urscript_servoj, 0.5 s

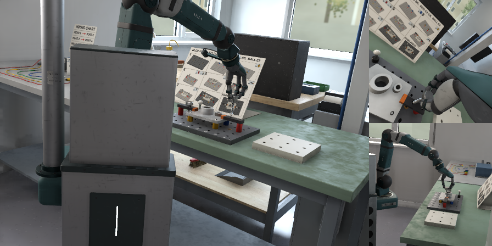R joints 52 -2 113 32 0, 367 -375 1003, 0 0 -100, 61 -79 0, 22, tips 15 28 124, 21 63 125, 4 65 125. Torso joints 480. Base. Camera -976 -55 1272, 96 -10 -28, -8 -99 9
servoj([0.9161, -0.0304, 1.9682, 0.5612, -0.0030])
rq_move(198)
set_thumb([0.015, 0.028, 0.124])
set_index([0.021, 0.063, 0.125])
set_middle([0.004, 0.065, 0.125])
set_torso([0.480])
set_base([0.000, 0.000, 0.0000])

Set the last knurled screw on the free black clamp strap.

servoj([0.9051, -0.0170, 1.9573, 0.5696, -0.0651])
rq_move(237)
set_thumb([0.016, 0.042, 0.120])
set_index([0.020, 0.053, 0.122])
set_middle([0.004, 0.060, 0.123])
set_base([0.000, 0.000, 0.0002])
